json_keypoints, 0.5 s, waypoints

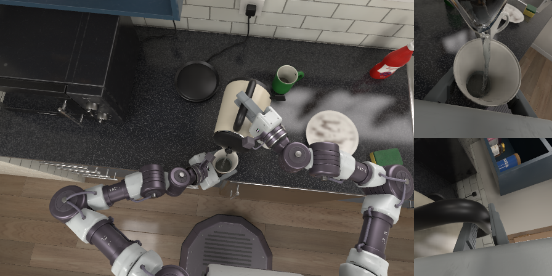R 588 93 321, 72 70 -5, 12 -6 99, 23. L 449 88 59, 46 -70 -55, -84 -55 0, 74. Camera 262 146 1045, 26 2 -97, 11 -99 0
{"right": {"points": [501.5, 9.6, 326.8, 585.0, 94.2, 300.0, 590.1, 91.8, 342.3]}, "left": {"points": [394.6, 171.5, 125.8, 409.9, 62.3, 59.2, 488.5, 113.4, 59.4]}}

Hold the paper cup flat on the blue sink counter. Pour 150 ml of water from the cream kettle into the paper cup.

{"right": {"points": [495.0, 11.1, 330.3, 580.4, 95.1, 318.0, 581.9, 94.1, 338.2]}, "left": {"points": [394.4, 171.4, 127.1, 409.6, 62.4, 60.3, 487.6, 113.1, 60.1]}}
